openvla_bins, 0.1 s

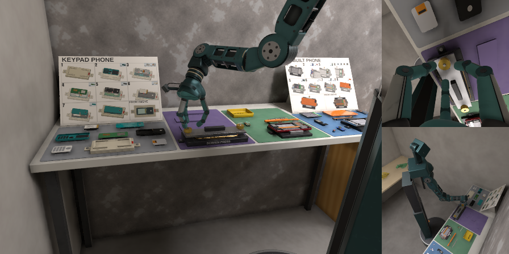R -3 -17 929, -4 93 36, 60 -27 76, 43, tips 0 -30 152, 25 15 152, -26 15 152. Base. Camera 1198, 3 -93 -36

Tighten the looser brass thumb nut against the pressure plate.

143 126 131 128 126 127 75 128 128 128 128 128 128 128 128 128 128 128 128
